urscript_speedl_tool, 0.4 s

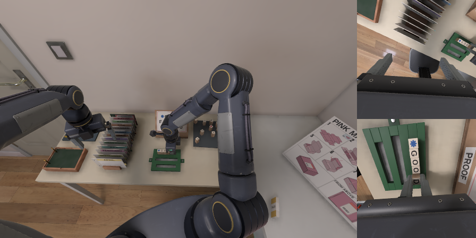R -34 724 392, 0 100 0, 3 0 100, 16. L -314 500 311, 0 100 0, 94 0 34, 110. Base. Camera 776, 0 76 65, 100 0 0

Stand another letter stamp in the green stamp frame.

speedl(in_tool([0.004, 0.001, 0.019, 0.00, 0.00, 0.00]), a=5) # right
rq_move(255) # right
speedl(in_tool([0.000, 0.000, 0.000, 0.00, 0.00, 0.00]), a=5) # left
rq_move(0) # left
set_base([0.000, 0.000, 0.000])
